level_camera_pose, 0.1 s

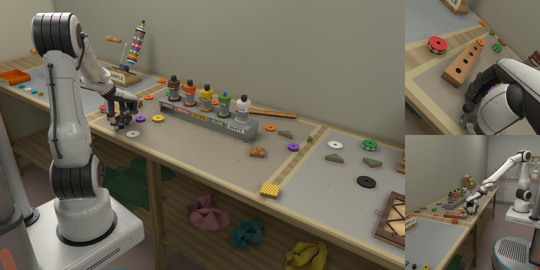R -341 695 1289, 0 100 0, 38 0 92, 34, tips 22 39 176, 34 93 178, 9 94 178, -14 57 94, -31 55 84. Base. Camera 1518, 0 50 86, 100 -1 0
R415674572500600500538500592034t500500500i500500500m500500500r500500500l500500500 B500500500

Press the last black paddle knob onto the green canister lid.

R415674572500600500538500592025t500504501i500496500m500496500l501500499
